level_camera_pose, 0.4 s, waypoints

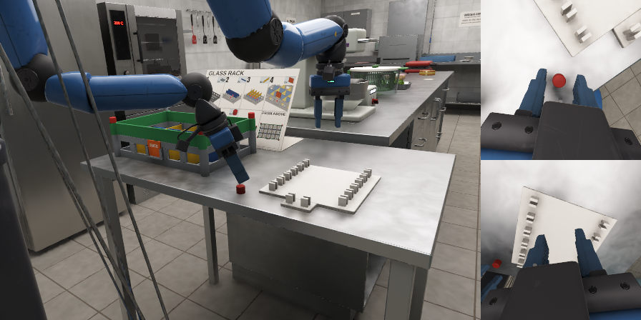R 222 185 857, 0 100 -1, 100 0 -9, 40. L -13 277 749, 40 91 7, 17 0 -99, 40. Base. Camera 327, -1 31 95, 100 5 0
R555546464500600499600500491040 L497569437540591507517500401040 B500500500

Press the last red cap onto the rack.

L497577437
